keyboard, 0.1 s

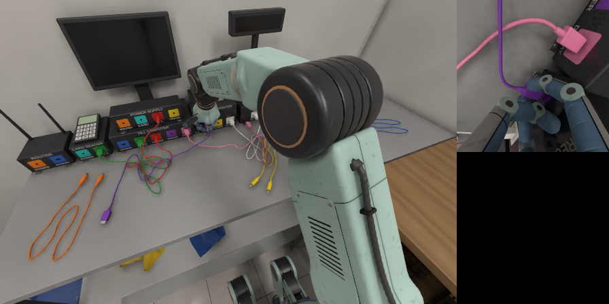R -86 450 557, -9 94 34, -31 -35 88, 21, tips 0 24 106, 14 -8 142, -13 -7 142. Base. Head -21 47. Camera 491, 0 73 68, 100 0 0

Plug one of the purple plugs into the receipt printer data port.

> d1 r1 w1 x15
